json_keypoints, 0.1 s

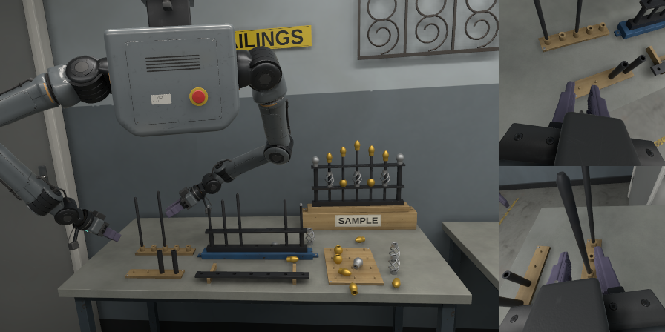R 403 110 940, -2 87 -50, 100 2 0, 36. L 209 291 938, 51 -50 -70, -70 -72 0, 22. Base. Camera -1088 -66 1468, 97 -11 -24, -12 -99 -6
{"right": {"points": [404.7, 6.0, 999.1, 374.8, 109.6, 939.5, 430.8, 110.7, 939.6]}, "left": {"points": [147.4, 351.2, 1021.6, 194.5, 276.1, 938.1, 223.7, 306.3, 938.0]}, "base": [0.0, 0.0, 0.000]}

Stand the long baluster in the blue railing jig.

{"right": {"points": [404.1, 7.5, 997.8, 374.6, 111.0, 937.7, 430.7, 111.9, 937.8]}, "left": {"points": [147.5, 351.0, 1021.5, 194.6, 275.8, 937.9, 223.8, 305.9, 937.9]}, "base": [-0.1, 0.1, 0.000]}
